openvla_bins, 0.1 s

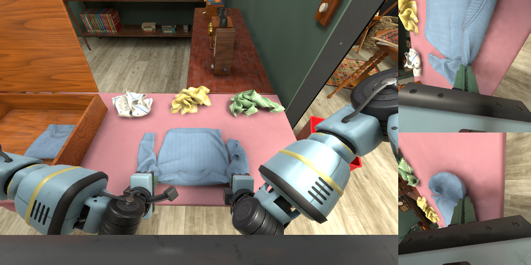R 109 161 518, 0 -6 100, -2 100 6, 3. L -145 155 522, 2 -7 100, 0 100 7, 3. Base. Head 0 52. Camera 535, 0 -62 -79

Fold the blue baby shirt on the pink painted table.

128 128 128 128 128 128 47 128 128 128 128 128 128 47 128 128 128 128 128
